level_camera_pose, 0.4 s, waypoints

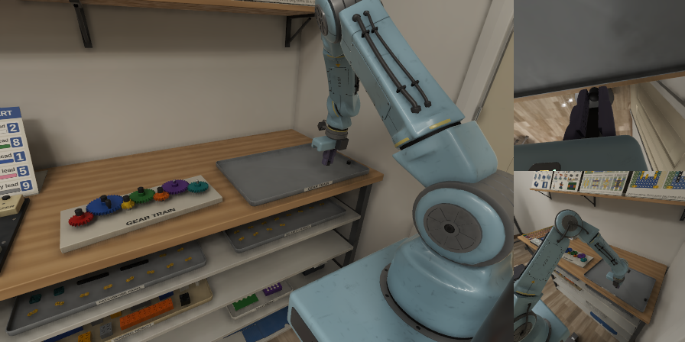R 250 367 810, -6 99 9, 88 0 48, 15. Camera 455, 1 45 89, 100 -1 0
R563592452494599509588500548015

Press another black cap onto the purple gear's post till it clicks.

R524591444493599507571500570000
